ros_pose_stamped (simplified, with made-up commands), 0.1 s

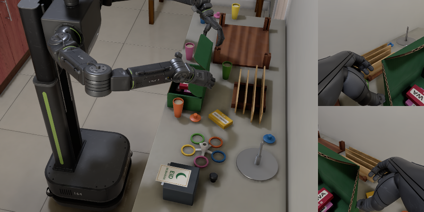R 621 -169 199, -5 54 -84, 98 17 5, 51, tips 13 8 105, 18 71 105, 3 71 105, -10 72 102, -23 73 92. L 641 109 199, -12 -52 -85, -95 31 -5, 51, tips 12 -7 104, 18 -71 105, 4 -71 105, -10 -71 102, -23 -73 92. Base. Camera 664 -1465 1257, -12 72 -68, 99 16 0
right_pose: {position: {x: 0.6205, y: -0.1685, z: 0.1986}, orientation: {x: -0.613, y: -0.739, z: -0.198, w: 0.199}}
right_gripper: {position: 0.0508}
right_thumb: {thumb_x: 0.0126, thumb_y: 0.0077, thumb_z: 0.1047}
right_index: {index_x: 0.0178, index_y: 0.0711, index_z: 0.1053}
right_middle: {middle_x: 0.0033, middle_y: 0.0711, middle_z: 0.1050}
right_ring: {ring_x: -0.0101, ring_y: 0.0718, ring_z: 0.1023}
right_little: {little_x: -0.0232, little_y: 0.0732, little_z: 0.0919}
left_pose: {position: {x: 0.6412, y: 0.1094, z: 0.1988}, orientation: {x: 0.558, y: -0.782, z: 0.183, w: 0.208}}
left_gripper: {position: 0.0513}
left_thumb: {thumb_x: 0.0125, thumb_y: -0.0073, thumb_z: 0.1042}
left_index: {index_x: 0.0177, index_y: -0.0713, index_z: 0.1055}
left_middle: {middle_x: 0.0037, middle_y: -0.0712, middle_z: 0.1048}
left_ring: {ring_x: -0.0103, ring_y: -0.0712, ring_z: 0.1022}
left_little: {little_x: -0.0228, little_y: -0.0730, little_z: 0.0920}
base: {forward: 0.0000, left: 0.0000, turn_left: 0.000}

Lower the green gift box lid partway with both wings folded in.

right_pose: {position: {x: 0.6212, y: -0.1650, z: 0.1987}, orientation: {x: -0.609, y: -0.743, z: -0.197, w: 0.194}}
right_gripper: {position: 0.0510}
right_thumb: {thumb_x: 0.0126, thumb_y: 0.0076, thumb_z: 0.1046}
right_index: {index_x: 0.0178, index_y: 0.0708, index_z: 0.1053}
right_middle: {middle_x: 0.0033, middle_y: 0.0713, middle_z: 0.1051}
right_ring: {ring_x: -0.0100, ring_y: 0.0720, ring_z: 0.1023}
left_pose: {position: {x: 0.6421, y: 0.1052, z: 0.1991}, orientation: {x: 0.554, y: -0.785, z: 0.182, w: 0.210}}
left_gripper: {position: 0.0514}
left_thumb: {thumb_x: 0.0125, thumb_y: -0.0072, thumb_z: 0.1042}
left_index: {index_x: 0.0178, index_y: -0.0707, index_z: 0.1055}
left_middle: {middle_x: 0.0037, middle_y: -0.0713, middle_z: 0.1049}
left_ring: {ring_x: -0.0102, ring_y: -0.0714, ring_z: 0.1022}
base: {forward: 0.0000, left: 0.0002, turn_left: 0.000}
